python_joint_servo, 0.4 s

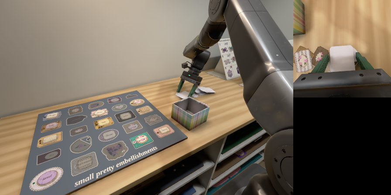R joints 27 66 49 23 79 -127, 621 -259 18, -3 44 -90, 100 5 0, 79. Torso joints 461. Base. Camera 85 276 403, 77 -41 -49, -48 -88 -1
arm.servo_j([0.473, 1.151, 0.862, 0.397, 1.384, -2.223])
arm.gripper.move(0.079)
torso.move(0.461)
base.move(0.000, 0.000, 0.000)

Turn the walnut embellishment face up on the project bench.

arm.servo_j([0.473, 1.152, 0.860, 0.398, 1.387, -2.222])
arm.gripper.move(0.076)
